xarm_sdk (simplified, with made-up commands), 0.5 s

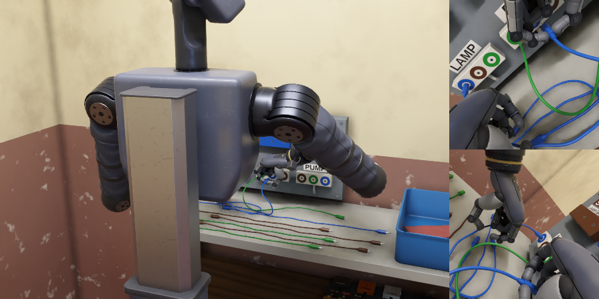R 565 -26 83, 18 32 -93, 13 93 34, 0, tips 17 37 105, 19 56 108, 6 45 63, -10 43 56, -22 42 51. L 501 89 36, 3 9 -100, -100 3 -3, 9, tips 17 -30 106, 18 -64 108, 7 -43 74, -10 -40 66, -21 -39 59. Base. Camera -971 -456 673, 90 34 -28, 35 -94 -2
right.set_servo_cartesian([565.4, -26.4, 82.8, 159.7, 7.5, 169.5])
right.set_gripper_position(0)
right.move_thumb(17.1, 36.7, 105.0)
right.move_index(18.8, 56.0, 107.7)
right.move_middle(6.4, 45.0, 63.0)
right.move_ring(-9.9, 43.1, 55.8)
right.move_little(-22.1, 41.9, 50.6)
left.set_servo_cartesian([501.3, 89.2, 35.8, -178.5, 5.1, -91.5])
left.set_gripper_position(77)
left.move_thumb(17.4, -30.0, 106.3)
left.move_index(17.8, -63.9, 107.9)
left.move_middle(6.5, -43.4, 73.9)
left.move_ring(-10.2, -39.8, 65.9)
left.move_little(-21.1, -38.6, 59.4)
base.move(0.0, 0.0, 0.0)

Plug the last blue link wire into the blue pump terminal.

right.set_servo_cartesian([572.6, -23.1, 79.7, 159.5, 8.1, 170.5])
right.move_thumb(21.1, 58.6, 90.7)
right.move_index(23.6, 34.1, 91.5)
right.move_middle(6.5, 44.3, 62.6)
right.move_ring(-9.9, 43.3, 55.7)
right.move_little(-21.8, 41.9, 50.5)
left.set_servo_cartesian([500.8, 89.0, 36.1, -178.5, 5.1, -91.5])
left.set_gripper_position(80)
left.move_thumb(17.5, -30.0, 106.6)
left.move_index(17.8, -63.6, 107.7)
left.move_middle(6.5, -43.8, 73.4)
left.move_ring(-10.2, -39.8, 65.5)
left.move_little(-21.5, -38.7, 59.2)
base.move(0.1, 0.0, 0.0)
